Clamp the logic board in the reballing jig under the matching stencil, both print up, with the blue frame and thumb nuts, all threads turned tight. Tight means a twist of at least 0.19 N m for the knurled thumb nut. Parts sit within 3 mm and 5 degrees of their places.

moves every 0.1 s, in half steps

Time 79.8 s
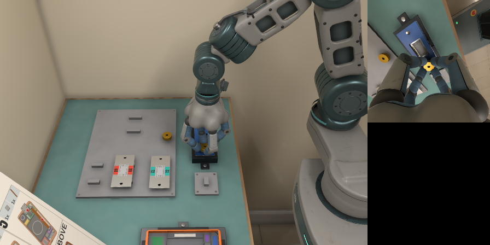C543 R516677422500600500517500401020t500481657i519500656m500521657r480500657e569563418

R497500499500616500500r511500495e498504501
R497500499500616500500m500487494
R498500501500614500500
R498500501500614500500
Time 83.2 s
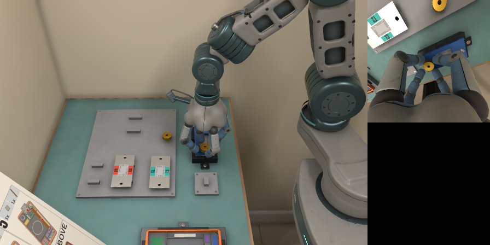C543 R516678422500600500590500543034t500474657i526500657m500527657r473500657e567562417

R500500500500388500500t500499500r499500500
R500500500500386500500
R497500499500386500500t500500501
R499500498500386500500
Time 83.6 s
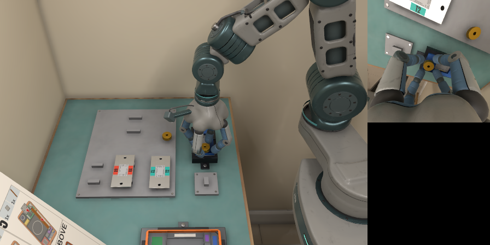C543 R516678422500600500530500595036t500473657i527500658m500527658r473500657e567562417

R500500500500384500500
R500500500500384500500
R500500500499384498500e504506504
R500500500499386498500
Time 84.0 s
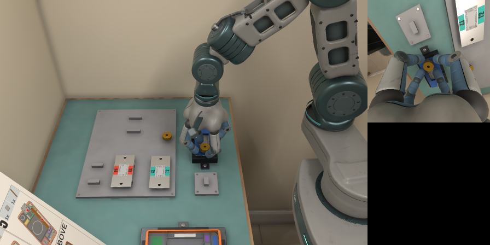C543 R516678422500600500450500587036t500473658i527500658m500527658r473500657e567562417

R501500502498386501500
R500500500498384501500
R500500500500384500500
R500500500500386500500
